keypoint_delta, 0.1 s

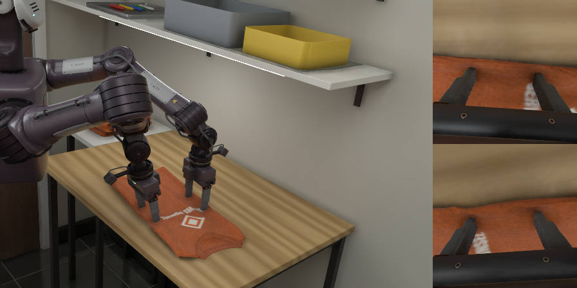R -121 704 1195, 19 97 13, -57 0 82, 77. L 11 705 1287, 0 100 0, 57 0 -82, 77. Base. Camera 722, 4 37 93, 99 -10 0

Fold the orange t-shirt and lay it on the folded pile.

R501503500497499503502499495 L500504500497499503503499496 B500500500
